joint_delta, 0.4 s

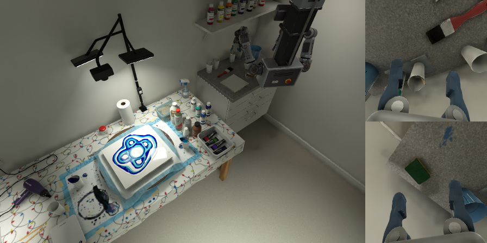R joints 156 9 35 97 45 -60 -10, 388 -141 334, 0 0 -100, 0 100 0, 72. L joints 150 17 21 85 54 -60 -47, 430 266 323, 0 0 -100, 15 99 0, 72. Torso joints 537. Base. Camera -1413 890 1452, 65 -2 -76, -7 -100 -3

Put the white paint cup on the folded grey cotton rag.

done
